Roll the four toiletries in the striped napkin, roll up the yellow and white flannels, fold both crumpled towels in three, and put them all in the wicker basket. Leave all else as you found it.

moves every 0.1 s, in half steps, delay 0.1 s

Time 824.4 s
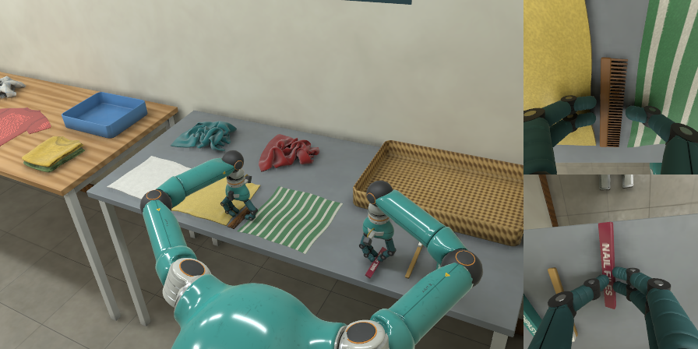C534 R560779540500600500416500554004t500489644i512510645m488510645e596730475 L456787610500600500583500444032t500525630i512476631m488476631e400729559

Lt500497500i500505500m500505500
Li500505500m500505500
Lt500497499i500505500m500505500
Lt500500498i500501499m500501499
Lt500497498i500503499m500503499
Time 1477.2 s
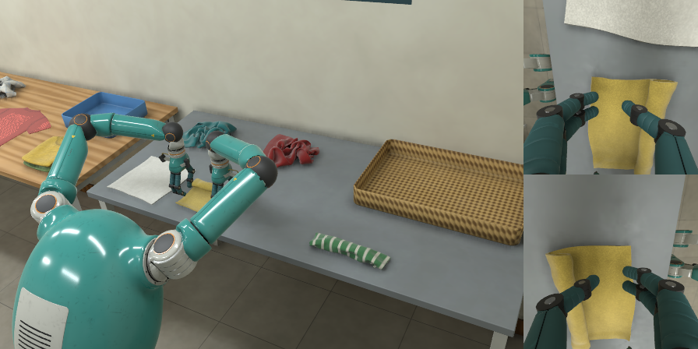C534 R443774618500600501450501413031t500476645i512524646m488523646e481704553 L403773639500600500550500587031t500524645i512475646m488476646e329701640

R494520472m500501500 L480520479
R496514480 L487514484m500501500
R497508490 L493508492
hold
hold
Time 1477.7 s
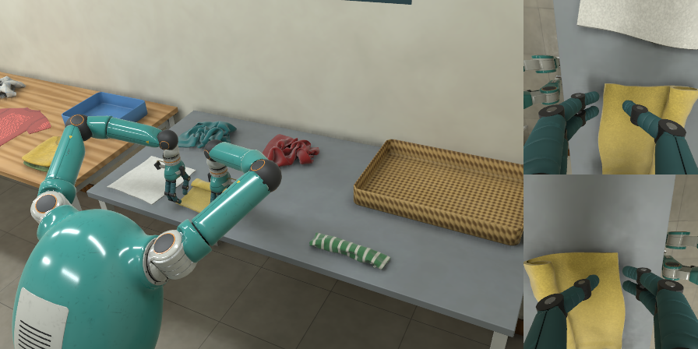C534 R442777613500600500450500413032t500475646i512525647m488524646e483705551 L400777635500600500550500587032t500525645i512476647m488476647e327702641

hold
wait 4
R500504500 L500504500
R501508502 L501508502
R501514502 L501514502
R501518502500502500500 L502518504
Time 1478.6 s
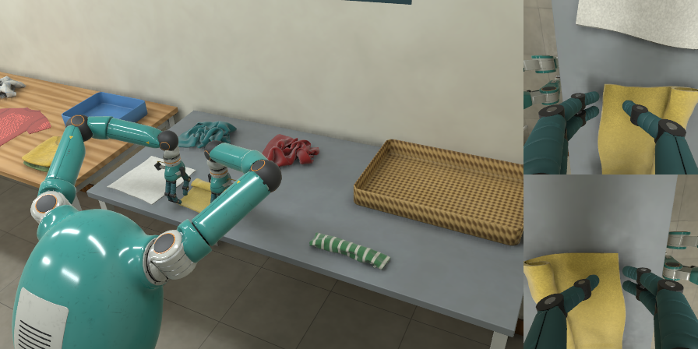C534 R442779613500600500450500413032t500475646i512525647m488524646e483706551 L400778635500600500550500587032t500525645i512476647m488476647e327702641

R501520502 L501520502
R499518503 L501520502
R499514503 L501516502
R501512502 L501510502
L501506502
